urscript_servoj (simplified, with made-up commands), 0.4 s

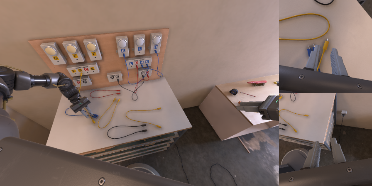R joints 76 83 -72 119 -55 8 81, 486 -390 332, 44 48 -76, 74 -67 1, 25. L joints 82 60 -123 84 -51 29 -3, 398 438 81, -23 -43 -87, -88 47 1, 25. Torso joints 874. Base. Head 12 50. Camera 126 16 745, 63 14 -77, 21 -98 0
right: servoj([1.3320, 1.4405, -1.2548, 2.0785, -0.9515, 0.1371, 1.4191])
right: rq_move(196)
left: servoj([1.4291, 1.0480, -2.1527, 1.4730, -0.8937, 0.5020, -0.0529])
left: rq_move(196)
set_torso([0.874])
set_base([0.000, 0.000, 0.0000])
set_head([0.2148, 0.8735])

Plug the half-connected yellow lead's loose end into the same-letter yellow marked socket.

right: servoj([1.3327, 1.4396, -1.2544, 2.0770, -0.9524, 0.1383, 1.4188])
left: servoj([1.4161, 1.0027, -2.1793, 1.4636, -0.9081, 0.4869, -0.1669])
set_base([0.000, 0.000, 0.0001])
